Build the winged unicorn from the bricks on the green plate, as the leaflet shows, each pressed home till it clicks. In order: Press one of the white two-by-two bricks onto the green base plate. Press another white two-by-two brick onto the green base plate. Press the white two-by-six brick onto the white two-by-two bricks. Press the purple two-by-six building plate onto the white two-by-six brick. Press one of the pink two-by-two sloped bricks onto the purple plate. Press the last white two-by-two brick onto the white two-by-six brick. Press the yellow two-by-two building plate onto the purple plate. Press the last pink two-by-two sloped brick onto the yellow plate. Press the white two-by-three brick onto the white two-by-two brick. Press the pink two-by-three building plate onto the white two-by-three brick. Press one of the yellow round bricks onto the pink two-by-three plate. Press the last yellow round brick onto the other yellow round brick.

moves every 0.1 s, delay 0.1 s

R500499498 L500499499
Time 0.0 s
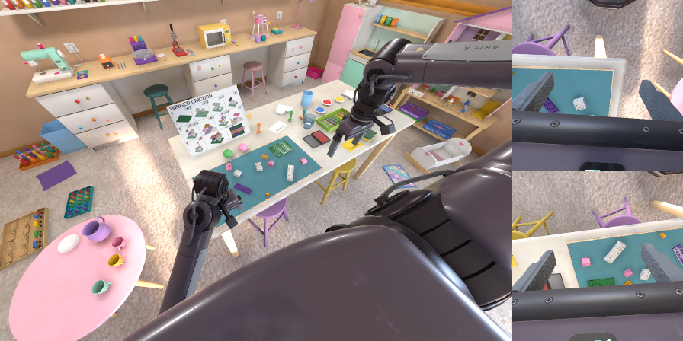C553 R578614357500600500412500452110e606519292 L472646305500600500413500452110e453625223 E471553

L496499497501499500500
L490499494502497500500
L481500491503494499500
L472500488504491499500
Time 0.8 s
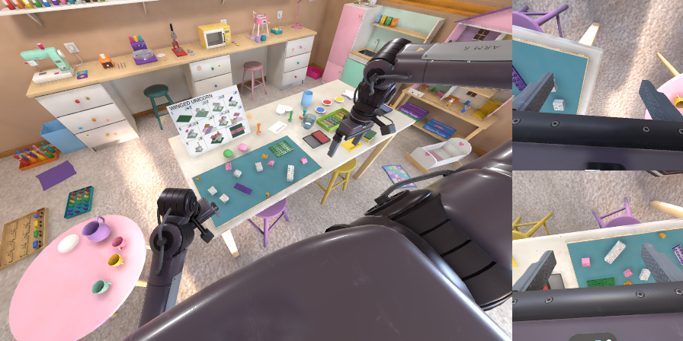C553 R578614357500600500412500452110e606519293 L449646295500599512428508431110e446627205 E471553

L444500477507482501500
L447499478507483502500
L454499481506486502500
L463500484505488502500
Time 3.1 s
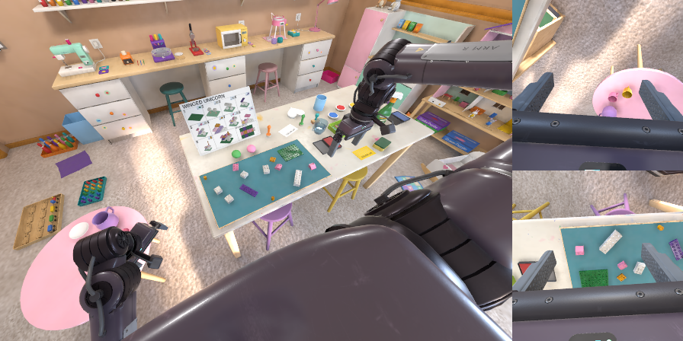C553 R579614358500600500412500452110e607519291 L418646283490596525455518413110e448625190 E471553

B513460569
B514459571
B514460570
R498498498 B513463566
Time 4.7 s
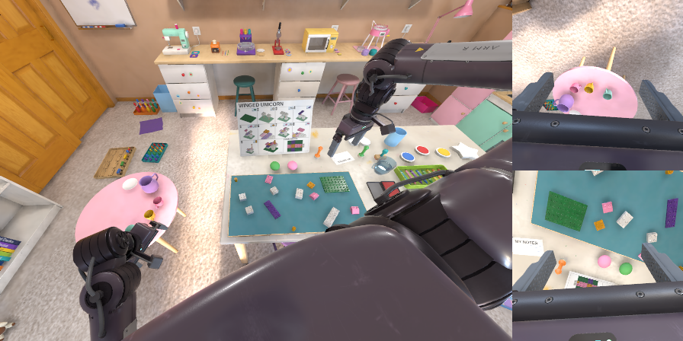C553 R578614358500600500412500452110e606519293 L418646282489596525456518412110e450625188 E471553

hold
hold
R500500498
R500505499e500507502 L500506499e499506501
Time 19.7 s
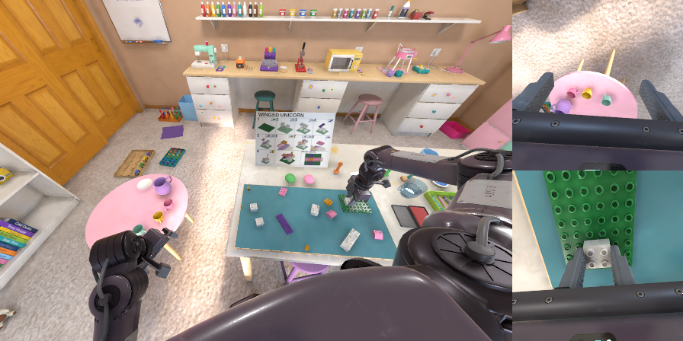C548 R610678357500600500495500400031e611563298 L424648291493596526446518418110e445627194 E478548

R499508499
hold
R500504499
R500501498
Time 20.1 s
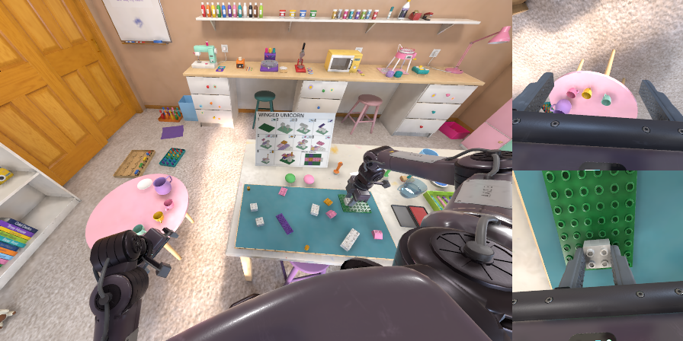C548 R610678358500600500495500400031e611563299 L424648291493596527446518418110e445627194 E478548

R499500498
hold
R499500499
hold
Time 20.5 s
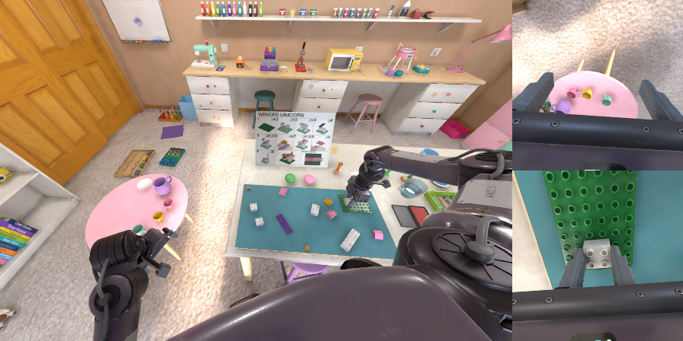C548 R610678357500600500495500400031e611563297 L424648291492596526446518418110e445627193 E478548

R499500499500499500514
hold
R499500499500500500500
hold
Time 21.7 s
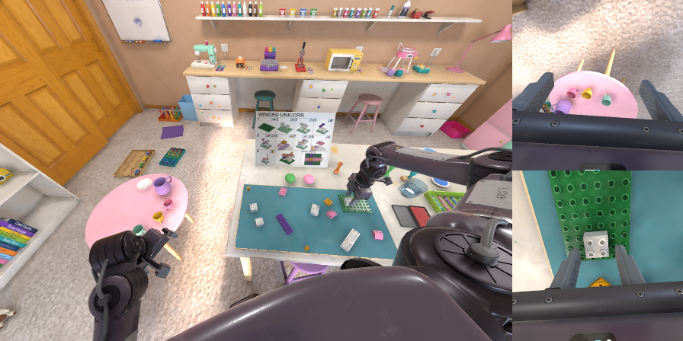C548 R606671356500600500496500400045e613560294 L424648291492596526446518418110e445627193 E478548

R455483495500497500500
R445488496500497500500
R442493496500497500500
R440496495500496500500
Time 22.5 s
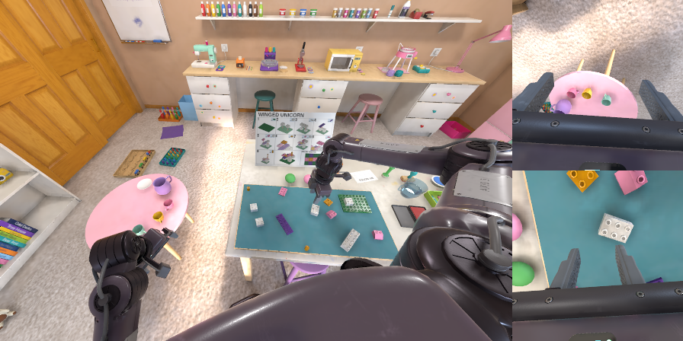C548 R561665353500600500505500400045e607561303 L424648291492596526446518418110e445627193 E478548

R440501495500497500500
R440502495500496500500
R440503495500497500500
R441503495500497500500e459509523
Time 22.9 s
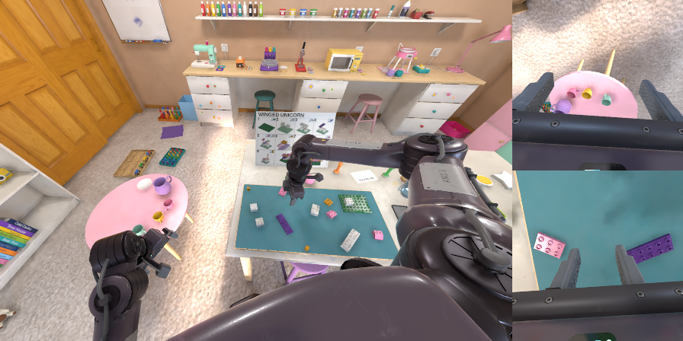C548 R532666351500600500510500401045e589567316 L424648290492596526446518418110e445627193 E478548

R442504495500497501500e456507521
R446505495
R452505496501498500500
R460505496
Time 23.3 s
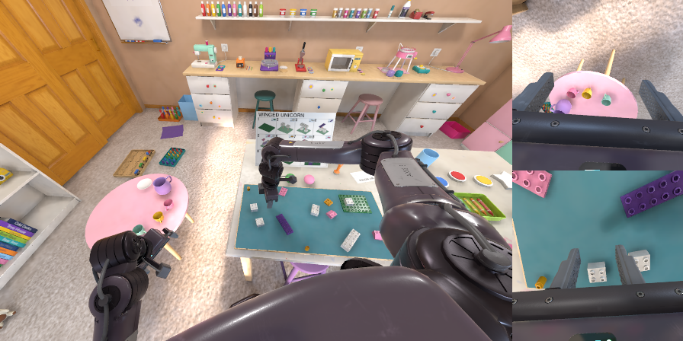C548 R509669350500600500514500401045e571571324 L425648290492596526446518418110e445627193 E478548

R469504497
R480503498
R489501498
R496500498
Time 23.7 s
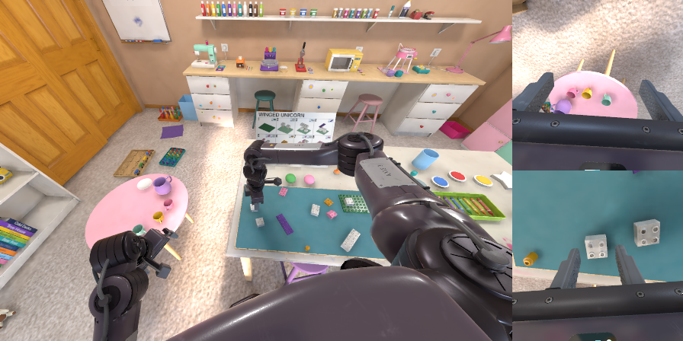C548 R499670349500600500514500401045e563573325 L425648290493596526446518418110e446627193 E478548

R499500499
hold
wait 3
R501499500
hold
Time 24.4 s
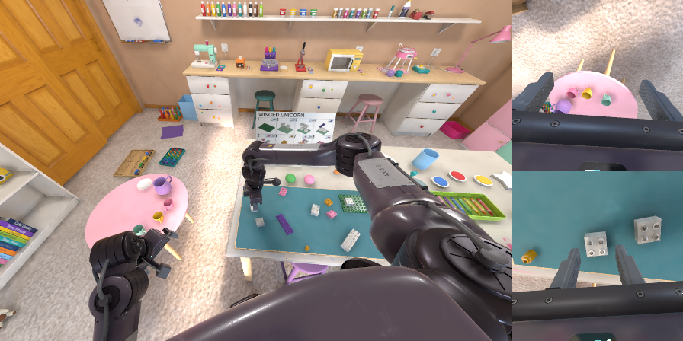C548 R498671349500600500514500401045e562573325 L425648290493596526446518418110e446627193 E478548

hold
hold
R498505500500499500500
R496511500
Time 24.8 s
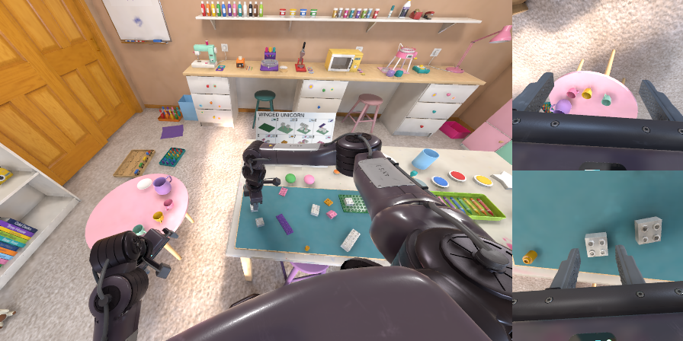C548 R498671349500600500515500401045e562573325 L425648290493596526446518418110e446627193 E478548

R497517499
R499520499
R500515499
R501507499500500500460
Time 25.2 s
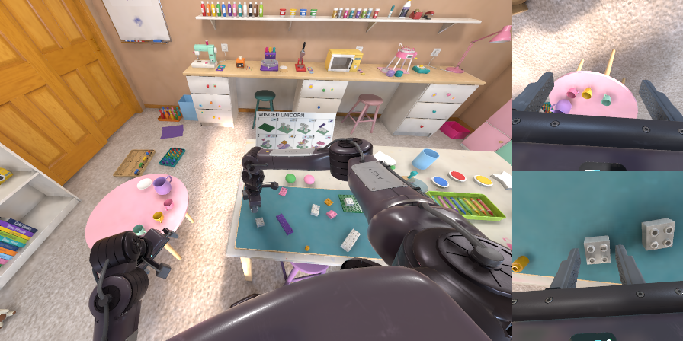C548 R497678349500600500515500401045e559577325 L425648290493596526446518418110e446627193 E478548

R501502499500500500460
R500500499500500500460
hold
R500499499500500500469
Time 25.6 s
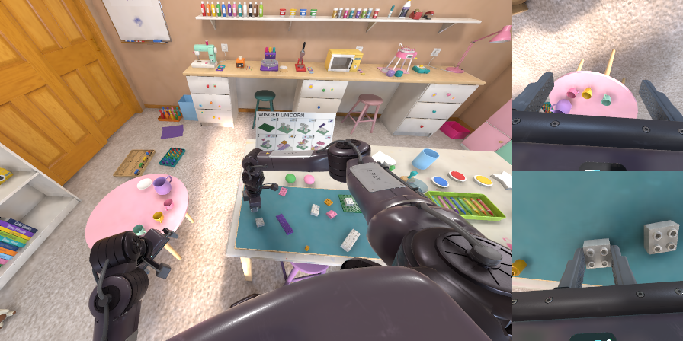C548 R498680349500600500515500401031e559578324 L425648290493596526446518418110e446627193 E478548

hold
R500498499
R500493499
R502487499
R510482499
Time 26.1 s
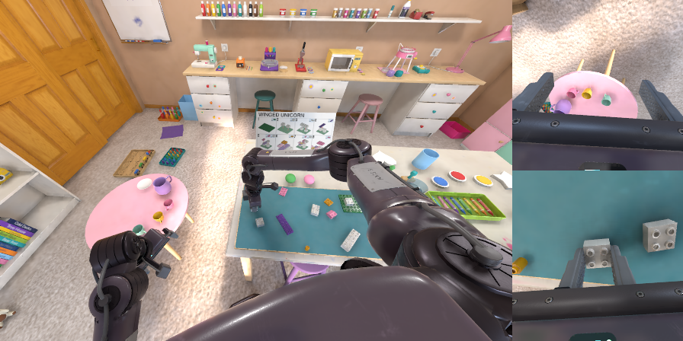C548 R497678349500600500515500401031e559577324 L425648290493596526446518418110e446627193 E478548

R521479500500501500500
R536479501500502500500e533485497
R548482502500502500500e541484493
R557486501500503500500e547485487
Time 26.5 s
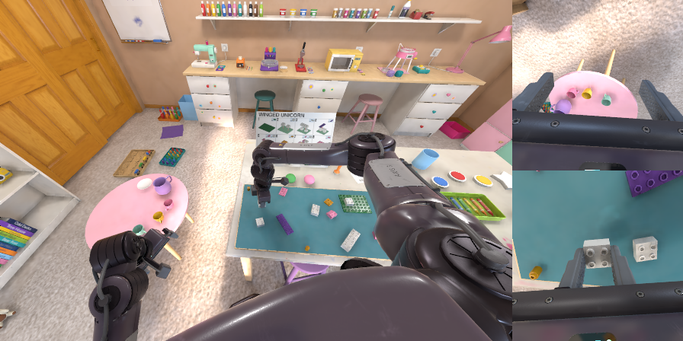C548 R509669350500600500514500401031e569572324 L425648290493596526446518418110e446627193 E478548

R561489501500503500500
R562491502500503500500
R562492502500503500500
R563494502500503500500
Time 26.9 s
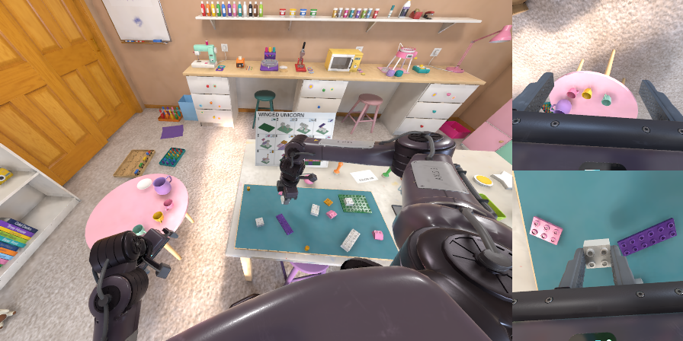C548 R539664352500600500508500400031e595565313 L425648290493596526446518418110e445627193 E478548

R563495502500503500500
R563496501500503499500
R563497501500503499500
R563498502500503500500
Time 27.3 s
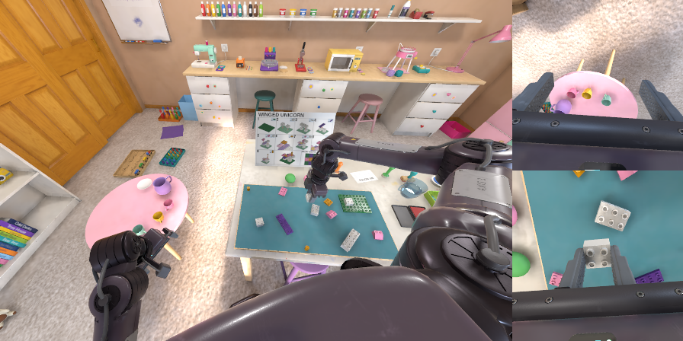C548 R567663353500600500504500400031e608561301 L424648291492596526446518418110e445627193 E478548

R563498502500503500500
R563500502500503499500
R563501502500503499500
R562502502500503500500
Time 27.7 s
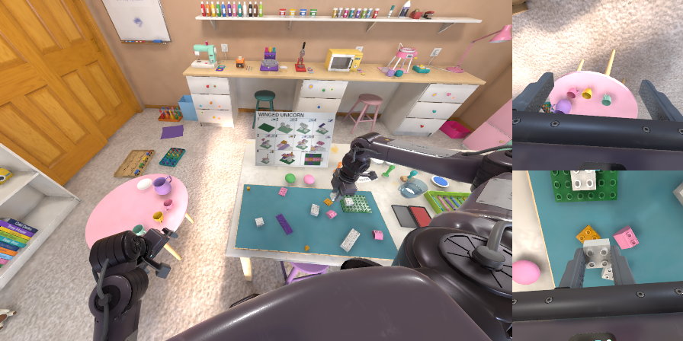C548 R595663354500600500499500400031e614559293 L424648291492596526446518418110e445627193 E478548

R561504502501503500500
R555506501
R547508501500502499500
R535510501500502499500
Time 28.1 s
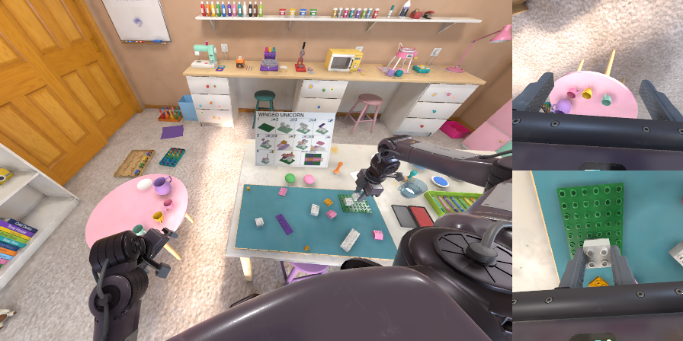C548 R617666355500600500496500400031e615558291 L424648291492596526446518418110e445627193 E478548

R524511500
R512509499
R504507499500501500500
R499503499
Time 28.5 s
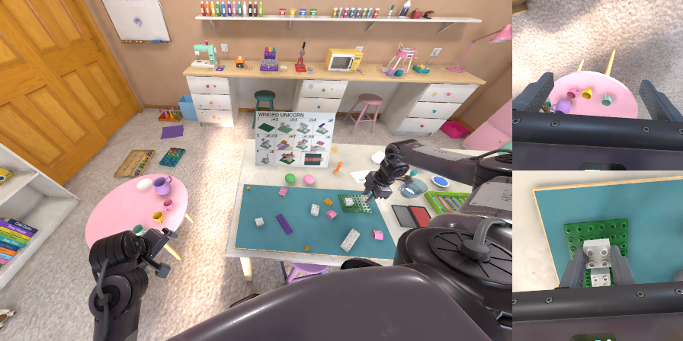C548 R626671356500600500495500400031e613561293 L424648291492596526446518418110e445627193 E478548

hold
hold
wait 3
R499498498
hold
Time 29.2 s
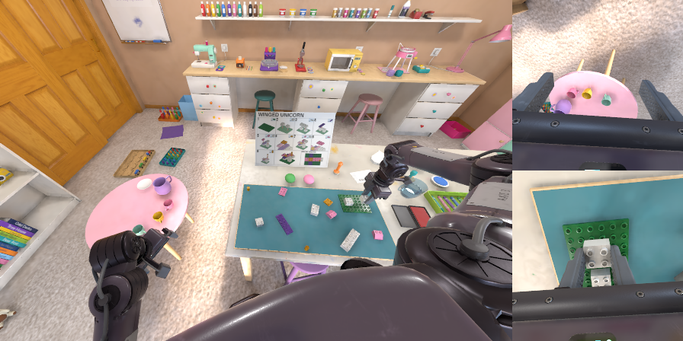C548 R626671356500600500494500400031e613561294 L424648291492596526446518418110e445627193 E478548

hold
hold
R498504499500499500500
R498509500e494502507
R499511499500499500500
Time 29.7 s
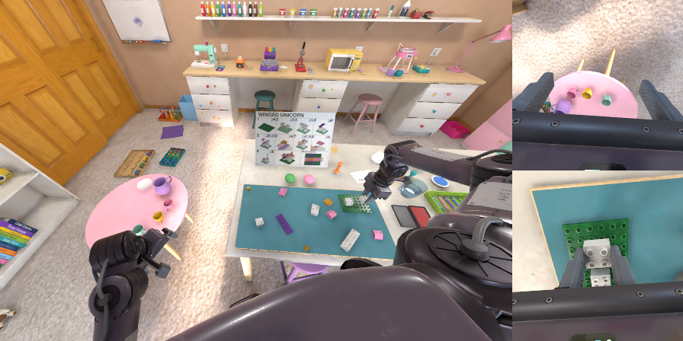C548 R626672356500600500495500400031e613562294 L424648291492596526446518418110e445627193 E478548

R499509500
R500507498
R500503499501500500500
R499501498
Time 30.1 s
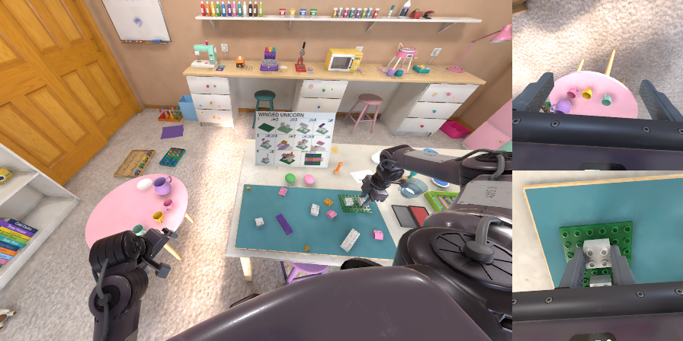C548 R626677356500600499496499400031e611563296 L424648291492596526446518418110e445627193 E478548

R499501498
hold
hold
R499503499
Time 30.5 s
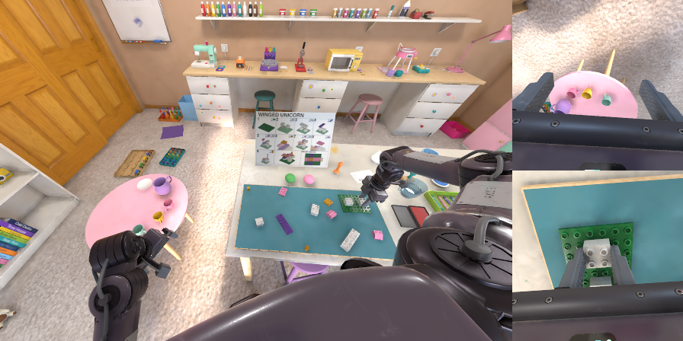C548 R626677356500600500496500400031e611563297 L424648291492596526446518418110e445627193 E478548

R499506499
R499508499
R499508499
hold
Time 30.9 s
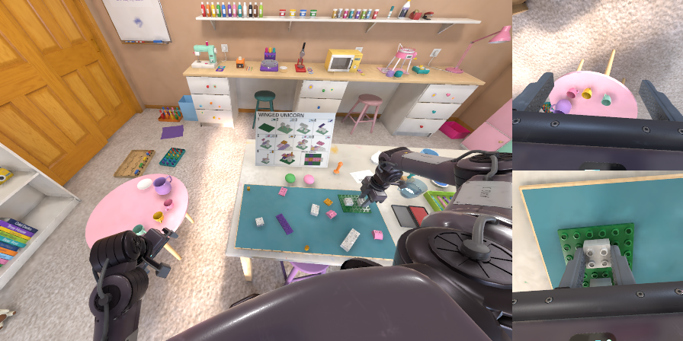C548 R626678357500600500496500400031e611564298 L424648291493596527446519418110e446627194 E478548

hold
R499505499
R499501499
hold
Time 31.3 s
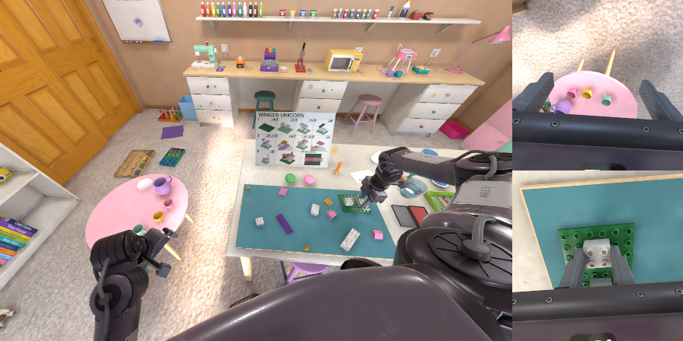C548 R626678356500600500496500400031e611564297 L424648291492596526446518418110e445627194 E478548

hold
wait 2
R499500499500500500514
hold
hold
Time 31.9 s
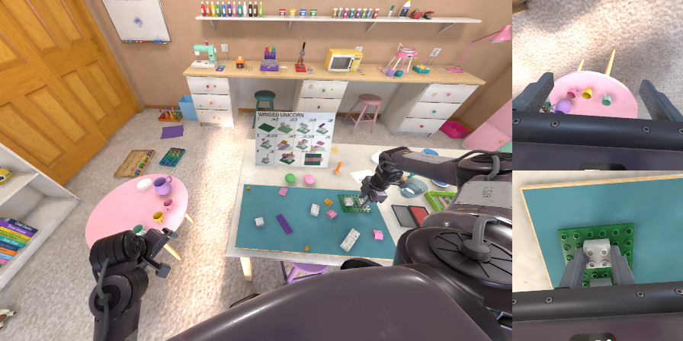C548 R626678356500600500496500400031e611564297 L424648291492596526446518418110e445627193 E478548

hold
hold
hold
hold
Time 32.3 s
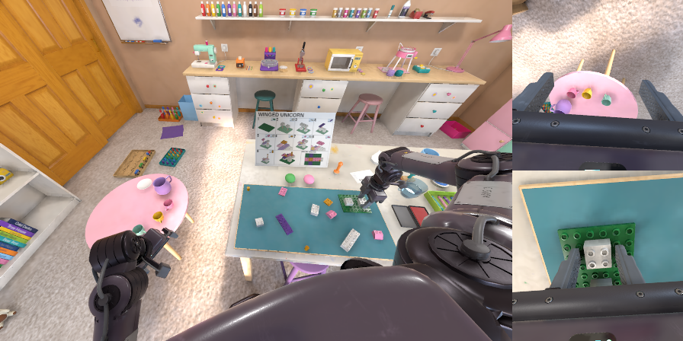C548 R625679356500600500496500400045e611564297 L424648291492596526446518418110e445627193 E478548

R500493498
R499486498
R497478496500498500500
R494474490500494500500
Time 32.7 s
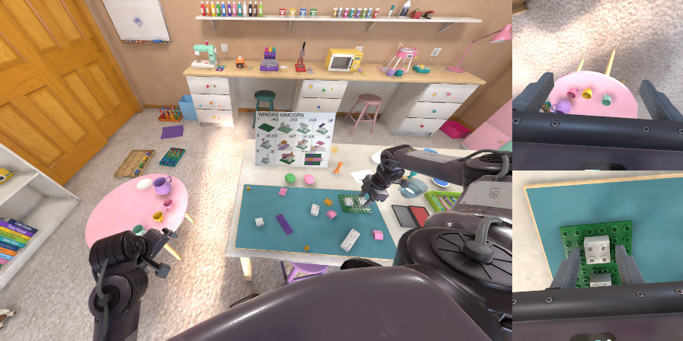C548 R625675356500600500496500400045e612562296 L424648290492596526446518418110e445627193 E478548

R486475478500487500500
R478480466500480500500
R472488458500476500500
R469495454500474500500
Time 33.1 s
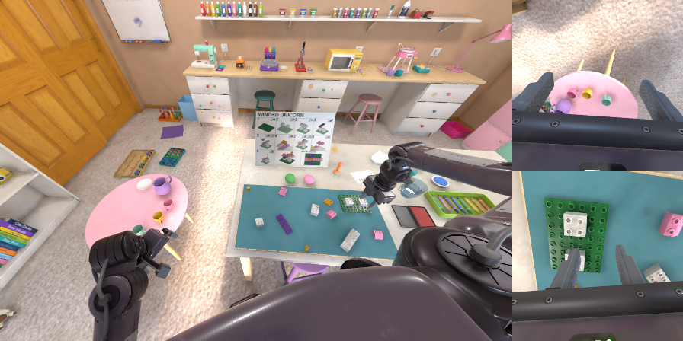C548 R617665343500600500524500403045e620554280 L424648291492596526446518418110e445627193 E478548

R467500453500474500500
R468503454500475501500e507491474
R471506458499478501500e504495482
R474508463499482500500e503496486
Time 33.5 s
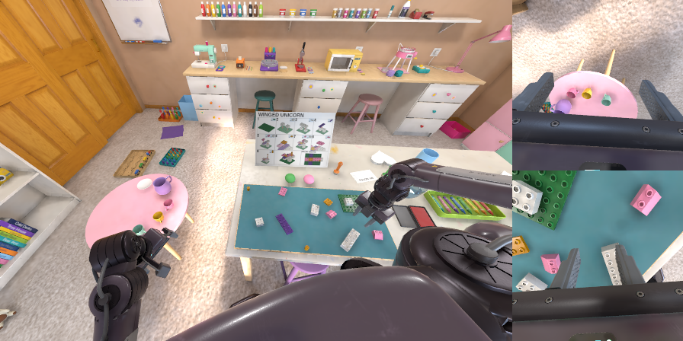C548 R604666324500600500558500418045e624550269 L424648291492596526446518418110e445627194 E478548

R479508469500488500500e501496493
R483507476500492501500e501497494
R489506483e500499499
R494504490500499500500
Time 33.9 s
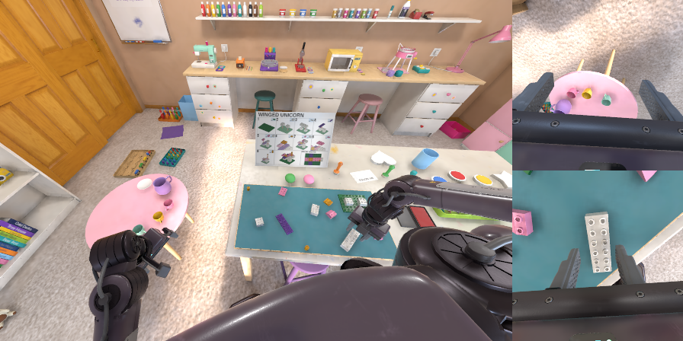C548 R597669314500600500568500427045e624548267 L424648291492596526446518418110e445627194 E478548

R497501496
R499500498
hold
hold
R501505501
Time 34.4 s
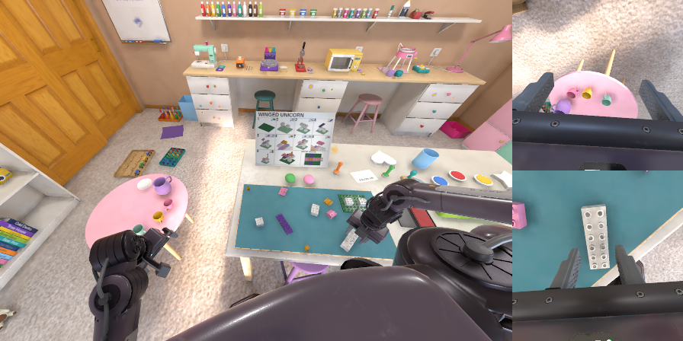C548 R596670312500600500568500427045e624548267 L424648291492596526446518418110e445627194 E478548

R502512502500499500500
R502517501
R501519499
R499514499
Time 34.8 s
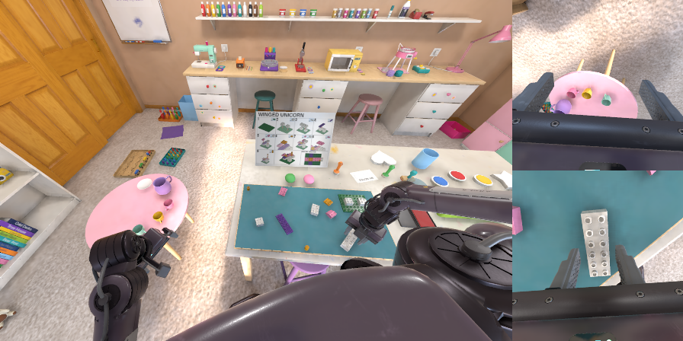C548 R596676313500600500569500428045e623551272 L424648291492596526446518418110e445627194 E478548

R499507499500500500460
R500502499500500500460
R500500499500500500460
hold
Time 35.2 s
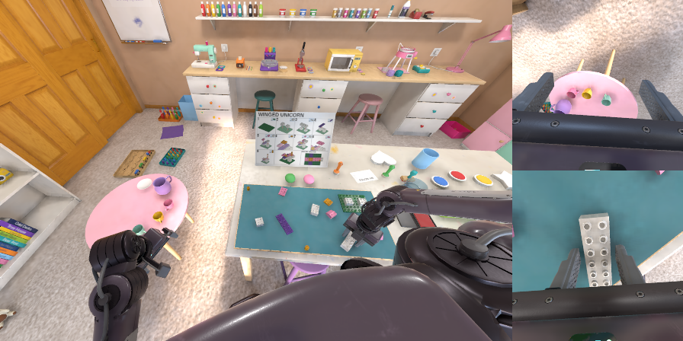C548 R596680313500600499569500428045e623551274 L424648291492596526446518418110e445627194 E478548

R499499499
R499499499501500500465
hold
hold
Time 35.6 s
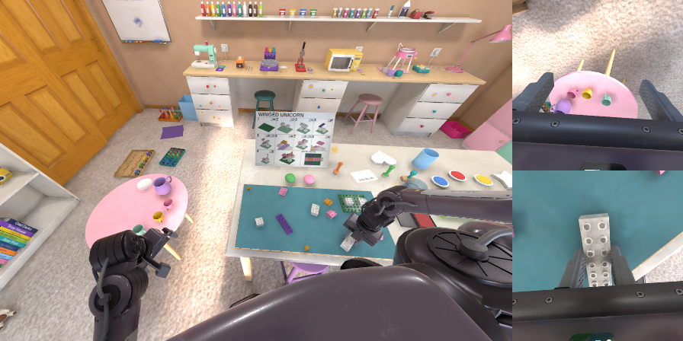C548 R596680313500600500569500428031e623551273 L424648291492596526446518418110e445627194 E478548

R500499499
R500494499
R500488499500501500500
R502480503500503500500
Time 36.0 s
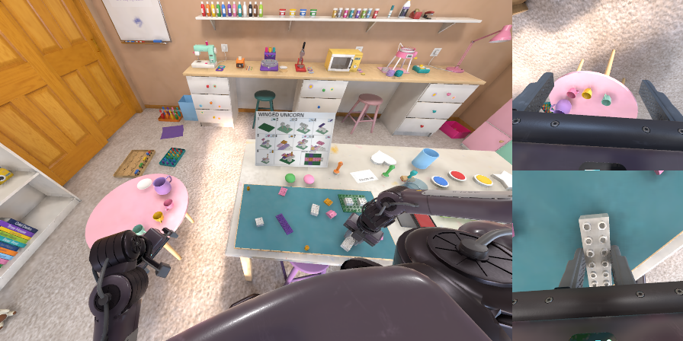C548 R596678313500600500569500427031e623550272 L424648291492596526446518418110e445627194 E478548

R504474509500505500500
R510473521500511500500
R516476533500518500500
R521481542499523500500
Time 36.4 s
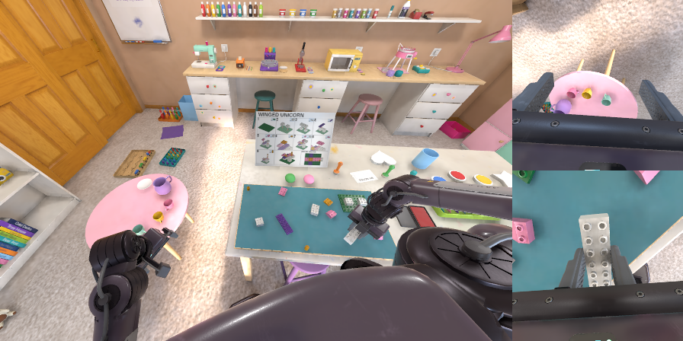C548 R599669318500600500562501421031e624549269 L424648291492596526446518418110e445627194 E478548

R523487548500525499500
R524493550500526499500
R524498549500526500500
R521503544500524500500
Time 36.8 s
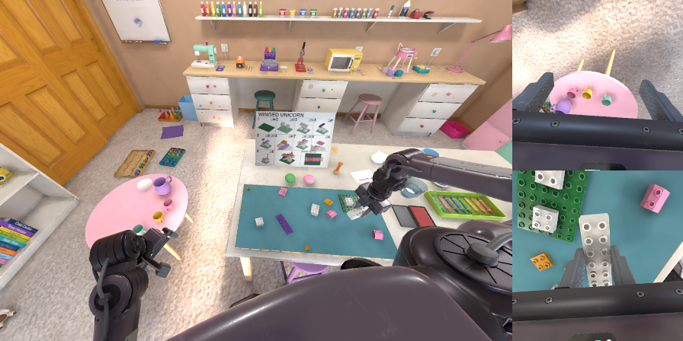C548 R609663338500600500529500404031e621553277 L424648291492596526446518418110e445627194 E478548

R518508536501520499500
R513513525501514499500
R508516514501508499500
R503512506501504499500
